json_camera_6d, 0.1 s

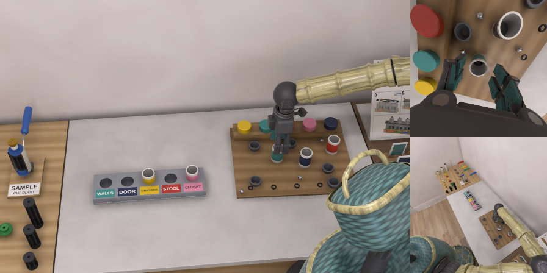R 258 22 1921, 0 66 75, 9 74 -66, 60. Base. Camera 1551, 0 -66 -75
{"arm": {"position": [0.258, 0.022, 1.921], "rotation": [0.996, -0.065, 0.061, 0.089, 0.745, -0.661], "gripper": 0.060}, "base": [0.000, 0.000, 0.000]}

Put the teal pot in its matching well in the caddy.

{"arm": {"position": [0.259, 0.035, 1.937], "rotation": [0.996, -0.065, 0.061, 0.089, 0.745, -0.661], "gripper": 0.060}, "base": [0.000, 0.000, 0.000]}
